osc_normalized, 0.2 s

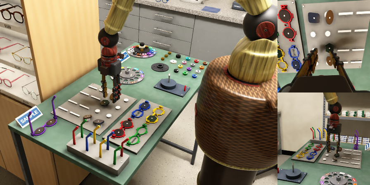R 575 -91 51, -1 0 -100, 91 -42 -1, 47. Base. Camera 378 920 754, 6 -83 -55, -100 -9 3

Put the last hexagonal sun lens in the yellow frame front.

[0.120, 0.000, -0.017, 0.000, 0.000, 0.000, 0.29, 0.000, 0.000, 0.000]
